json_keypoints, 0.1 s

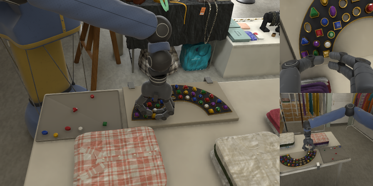R 923 -9 24, 0 0 -100, 80 61 0, 11, tips 0 -18 159, 15 16 160, -15 16 160. Base. Camera 1339 -530 725, -52 54 -66, 70 71 3
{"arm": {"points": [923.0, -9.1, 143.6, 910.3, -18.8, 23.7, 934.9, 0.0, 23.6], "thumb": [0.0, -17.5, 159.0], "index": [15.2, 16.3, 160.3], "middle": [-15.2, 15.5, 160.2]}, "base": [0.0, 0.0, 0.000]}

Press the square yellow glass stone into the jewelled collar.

{"arm": {"points": [922.7, -7.9, 141.2, 914.1, -14.6, 21.3, 930.5, -2.1, 21.2], "thumb": [0.0, -12.4, 159.0], "index": [15.2, 12.0, 160.2], "middle": [-15.2, 11.1, 160.2]}, "base": [0.0, 0.1, 0.000]}
